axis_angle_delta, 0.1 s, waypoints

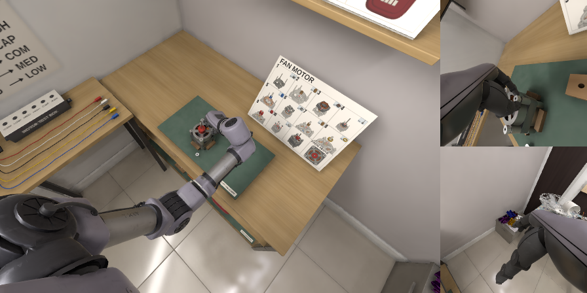R 403 -362 246, 31 13 -94, 39 -92 0, 96, tips 15 -12 123, 26 105 124, 5 106 125, -16 106 122, -40 102 103. L 516 374 105, -22 30 -93, -57 -81 -12, 1, tips 13 -35 124, 21 -58 125, 5 -44 67, -11 -40 60, -27 -37 54. Base. Head 43 63. Camera 206 43 833, 33 31 -89, 68 -73 0

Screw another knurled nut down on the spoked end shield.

right position: 0.0 0.0 0.1; rotation: 0.76 0.65 -0.09 0.4
left position: -0.1 0.0 0.0; rotation: -0.01 -0.01 -1.00 38.3; gripper: 0.0; thumb: 0.4 -1.5 -0.5; index: -0.1 1.4 -0.6; middle: 0.0 0.0 -0.2; ring: 0.0 -0.1 -0.3; little: 0.0 0.0 -0.1
base: 0.0 0.0 0.0
head: -0.2 0.0
